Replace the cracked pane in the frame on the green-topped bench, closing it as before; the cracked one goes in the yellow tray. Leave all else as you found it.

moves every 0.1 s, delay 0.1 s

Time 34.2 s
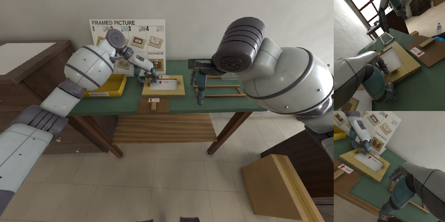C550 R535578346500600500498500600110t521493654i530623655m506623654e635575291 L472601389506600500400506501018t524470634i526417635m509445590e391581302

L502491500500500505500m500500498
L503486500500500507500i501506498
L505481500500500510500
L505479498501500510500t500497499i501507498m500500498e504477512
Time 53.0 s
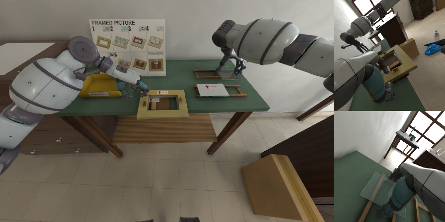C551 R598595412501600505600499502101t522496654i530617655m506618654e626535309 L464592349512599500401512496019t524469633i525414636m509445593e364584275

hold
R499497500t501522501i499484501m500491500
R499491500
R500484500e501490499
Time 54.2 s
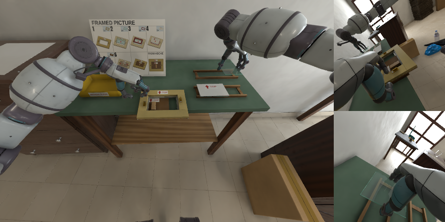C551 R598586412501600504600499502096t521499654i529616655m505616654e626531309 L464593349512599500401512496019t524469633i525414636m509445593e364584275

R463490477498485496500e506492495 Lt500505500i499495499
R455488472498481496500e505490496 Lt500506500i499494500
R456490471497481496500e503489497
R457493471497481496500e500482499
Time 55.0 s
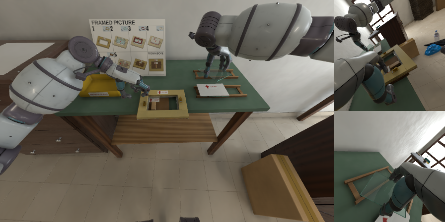C551 R566581390512599502586489550096t522499654i529616655m505616654e628523307 L464593349512599500401512496028t524475633i524408635m509445593e364585275

R457498470496481497500e490484505
R457497470496482497500e490491506
R458498470497482497500e489493507
R457498471497481496500e485492509
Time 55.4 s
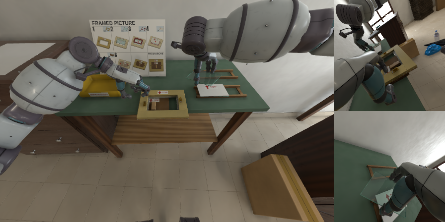C550 R547580378517598502568486572096t522499654i529616655m505616654e624516310 L464593349512599500401512496028t524475633i524408635m509445593e364584275

R457497471497481496500e485492509
R457496471497481497500e481492510
R458498470497481497500e482493510
R458499470497481497500e478494511
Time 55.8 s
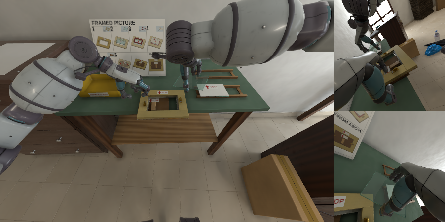C550 R529579365523597505543486589096t522499654i529616655m505616654e617512314 L464593349512599500401512496028t524475633i524408635m509445593e364584275

R457498471497482496500e477493512
R458500473497482496500e475492512
R458503475497482497500e472495512
R459505477497483497500e472497512
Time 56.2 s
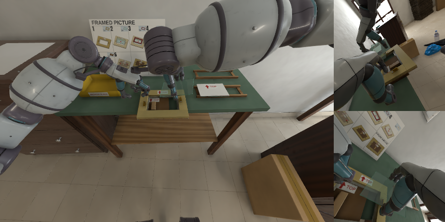C551 R511578353527596508516487598096t522499654i529616655m505616654e607509319 L464593349512599500401512496028t524475633i524408635m509445593e364584275

R462507480497484497500e473500512
R476505488498490499500e484500506
R492501496
R501501499500500501500
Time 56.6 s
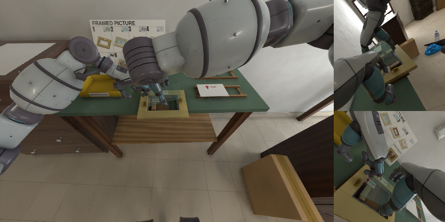C550 R498581347529595510497490599096t522499654i529616655m505616654e596508323 L464593349512599500401512496028t524475633i524408635m509445593e364584275

hold
hold
hold
R497505500
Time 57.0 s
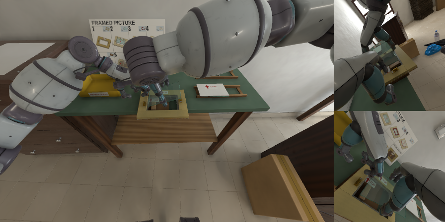C550 R498581346529595511497490599096t522499654i529616655m505616654e596508323 L464592349512599500401512496028t524475633i524408635m509445593e364584275

R495510499499501500500
R495512499
R497510499
R498508499
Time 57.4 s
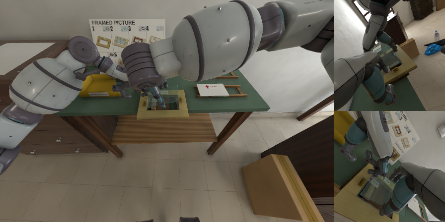C551 R496585346529595509498491600096t522499654i529616655m505616654e594510324 L464592349512599500401512496028t524475633i524408635m509445593e364584275

R498507498
R497505497
R497503497 L501501500
R498502499498500500500 L509503501500501500500
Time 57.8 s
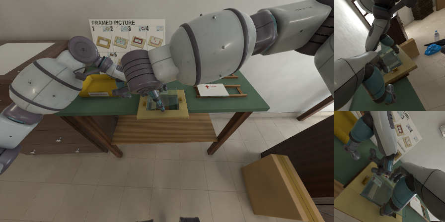C551 R495587345529595509498491600096t522499654i529616655m505616654e592512325 L464592349512599500401512496028t524475633i524408635m509445593e364584275

R499503501495500501500 L517507502
R501504503494500502500 L517510502500501500500
R501504503494500502500e507501498 L511512501
R500502502t499522501i500484501 L505511500
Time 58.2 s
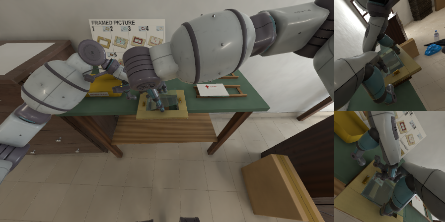C551 R495589345527596503498497600096t522499654i529616655m505616654e593514325 L470596350512599500401512498028t524475633i524408635m509445593e367586277

L501510500
L500509500
L501507500
L500504500
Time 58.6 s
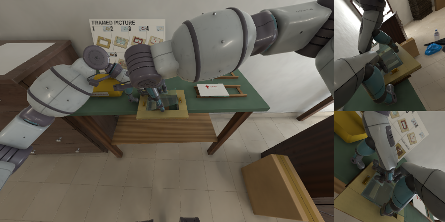C550 R495589346527596501498499600096t521500654i530616655m505616654e594514325 L471600350513599500401513498028t524475633i525409635m509445593e368588277

hold
hold
hold
Rt500511501i500492501m500496500 Lt500497500i500503500
Rt501500500i500499500m500499500 Lt500495500i500504500
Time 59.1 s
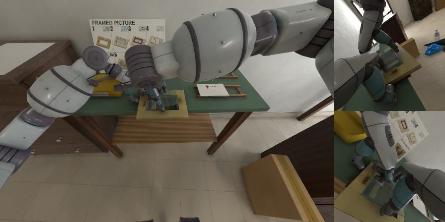C550 R495589346527596501498499600096t521500654i530616655m505616654e594514325 L471600350513599500401513498028t524475633i525409635m509445593e368589277

Rt500499500i500501500m500501500 Li500504501
Lt500496500i500504501
Rt499500500i500501500m500501500 Li500504501
Ri500501500m500501500 Lt500498500i500504501
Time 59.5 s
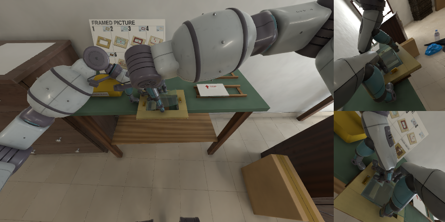C550 R495589346527596501498499600100t521497654i530617655m505618654e594514325 L471600350513599500401513498021t524470633i525413635m509445593e368589277

R500500500t500499500i500502500m500503500 Lt500501500i500501500
Rt500498500i500504500m500505500 L500502500t501496498i501505498m500500497
Lt501491497i501510496m500501496
Rt500498500 Lt501489496i502510496
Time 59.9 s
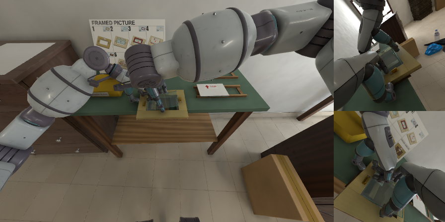C550 R495589346527596501498499600104t521496654i530620655m505621654e594514325 L471600350513599500401513498019t524470633i525415635m509445592e368589277

R501495500i500501500 L500501500500500501500t501488496i502512496m500500496
R503485500t501499500 L501499500500500502500m500500496
R515479501 L502498500500500503500m500500496
R534480501e536489483 L503497500500500503500t501488496m500500496
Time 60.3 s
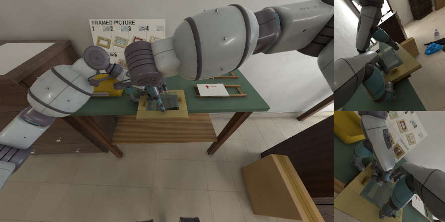C551 R496586346527596501498499600108t521494654i530622655m505623654e595512324 L471600350511599500401511498018t524469633i526416634m509446586e368588277

R548484502e549491475 L503496499500500503500
R552487503e552496472 L504495499500500503500m500500496
R552492508499500501500e555501468 L503496500500500503500
R550496515500500504500e555507464 L502494501500500504500m500499497
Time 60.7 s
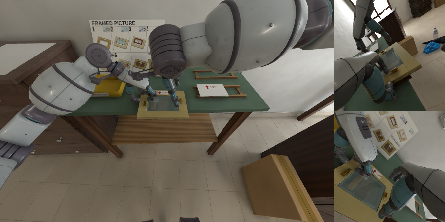C550 R513580347527596501498499600109t521494654i530623655m505623654e614510315 L472599350507600500400507497018t524469634i526416635m509446582e369587280

R550501519500500506500e557514460 L503491500500500506500
R551503522500500508500e554516456 L504483500500500508500
R551505524500500508500e548516456 L504484504500500508500
R550506524500500508500e543516456 L502490512500499505500
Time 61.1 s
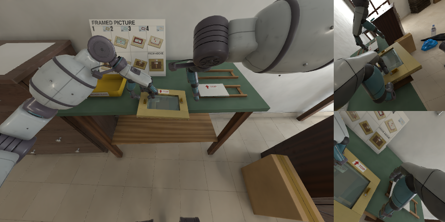C551 R535579354518598501498499600109t521494654i530623655m505623654e637514298 L473594350499600500400499497018t524469634i526416635m509445579e371583285

R549506524501500508500e537516457 L499496521500498502500
R549505524501500508500e534516457 L498499526500498501500
R546509522501500508500e526515463 L500500528500498500500
R541515519501500507500 L501499531500499500500
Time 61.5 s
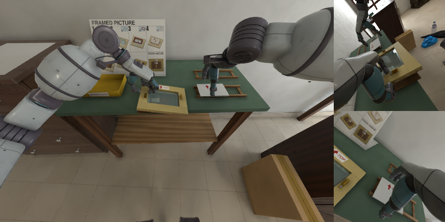C551 R556581364507600501497499600109t522494654i530623655m505623654e654521280 L473592357494600500400494496018t523469634i526416635m509445579e376579291

R528516513 L501500532500500500500
R512508507501501502500 L501500533501501500500
L501500532
R499499499500500500500 L501498532
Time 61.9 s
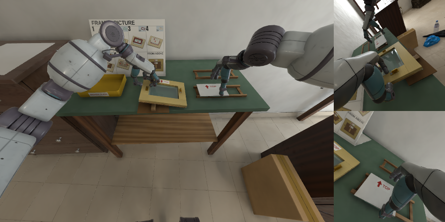C551 R568587370500600501498499600109t521494654i530623655m505623654e659525271 L473592371494600499400494496018t523469634i526416635m509445579e382577297

L502499531501501500500
L502499532
L502500525
L500499512
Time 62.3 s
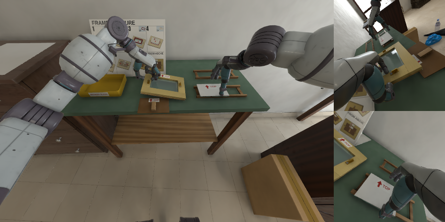C550 R568586370500600501498499600109t521494654i530623655m505623654e659525271 L474592385494600499400494498018t523469634i526416635m509445579e391574304

L500499502
Lt503488495m500499499
hold
hold
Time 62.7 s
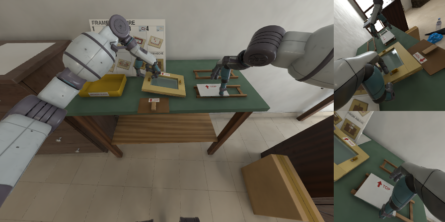C550 R568586370500600501498499600109t521494654i530623655m505623654e659525271 L474592388494600500400494498018t523469634i526416635m509444579e393573306

R499512500 L499506500500500497500e495503496
R499522500 L497512500500500493500
R499521500500499500500 L496515500500500492500
R499513500 L496514501500500492500
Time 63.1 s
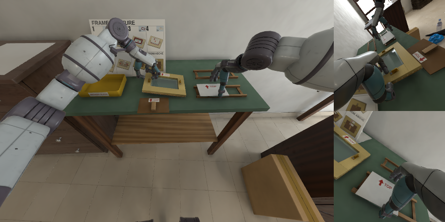C550 R568591370500600501498499600109t521494654i530623655m505623654e659527272 L473594388499600500400499498019t524469634i526416635m509444578e391575304

R500505500 L497513500499499493500
L497511500500499494500
R500500500 L498508500500500495500
L499506500500500497500
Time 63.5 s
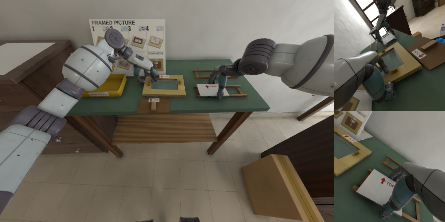C551 R567594370500600501497499600109t521494654i530623655m505623654e659528272 L473600388510600499400510498019t524469634i526416635m509444578e390581300

L500503500500500498500
hold
hold
Rt500502500i500497500m500496500 Lt501494498i500506498
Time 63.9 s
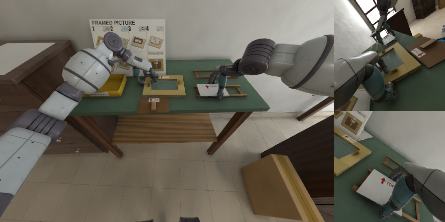C550 R567594370500600501497499600109t521494654i530623655m505623654e659528272 L473601388513599500401513498019t524469633i526416635m509444578e389583299

Rt500504500i500496500m500495500 Lt500500501i500501500
Ri500496500m500495500 Lt500501500i500499500
Rt500503500i500496500m500495500
Rt500498500i500496500m500495500 Lt500501500i500499500
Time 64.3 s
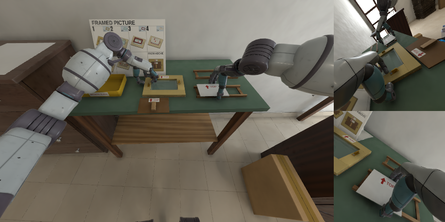C550 R567594370500600501497499600101t522497654i530618655m505618654e659528272 L473601388513599500401513498020t524470634i526415635m509444578e389583299

Rt500499500i500501500m501500500 Lt500502500i500498500
Rt500503500i500501500m500501500 L500501500t500506500i499494500m500500501
Lt500506500i499493500m500501506
Ri500499500m500499500 Lt500503500i499495500m500500507
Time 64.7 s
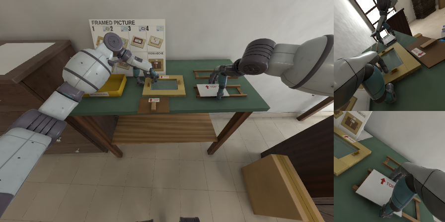C550 R567594370500600501497499600101t522497653i530618655m506617654e659528272 L473602388513599499401513498026t524474634i525411635m509444579e389583299

Rm500498500 Li500499500m500500507
R500498500i500498500m500497500 L500494500m500500507
R499493500t500503500 L500484499m500501506
R494485501e496492505 L494476493m500501505
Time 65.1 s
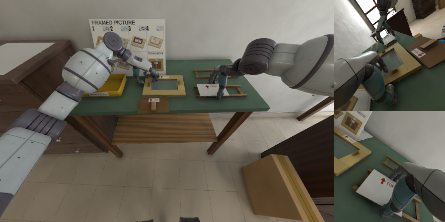C551 R567594370500600501497499600099t522497653i530617655m506617654e659528271 L473600388513599499401513498029t524475634i525408635m509445589e389583299

R488477503e493488510 L485472482
R483473504e493489512 L476474473
R480475503e490490515 L472480468499501501500m500500501
R475481505500501499500e486489521 L472486465499501503500
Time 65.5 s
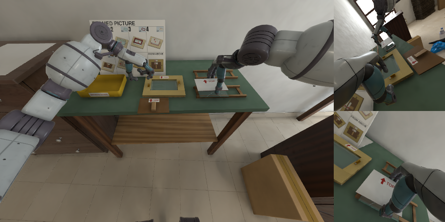C550 R562585371500600501497499600099t522497653i530617655m506617654e657524275 L465589380513599500401513498028t524475634i525408635m509445592e383580296

R467488507501501497500e479488530 L472493462500501504500
R460497508502501495500e471491538 L471502460499502505500e468498471
R456499509502501494500e465491542 L470501461499502505500e469493470
R455503509502502494500e461491542 L470501460499502505500
